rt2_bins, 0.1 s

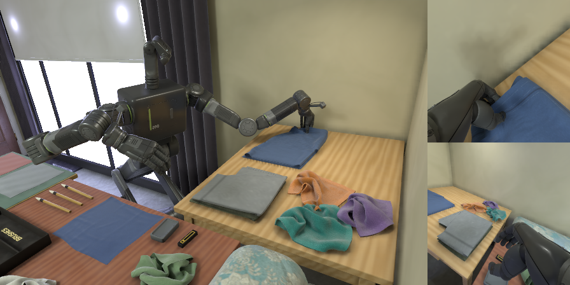R 531 -264 992, -7 42 -90, 88 44 14, 45, tips 15 17 124, 21 77 125, 4 77 125, -13 77 122, -28 79 109. L 446 696 797, 2 -5 -100, 28 -96 6, 9, tips 14 -34 124, 21 -58 126, 4 -60 127, -13 -58 122, -27 -59 109. Base. Camera 1295 -637 1413, -72 57 -40, 64 77 -7

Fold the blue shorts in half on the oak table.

0 128 128 128 128 128 128 135 128 128 128 128 128 128 128 128 128 128 128 128 128 128 128 128 128 128 128 128 128 255 128 127 128 128 129 128 128 130 128 128 128 128 128 128 128 128 128 128
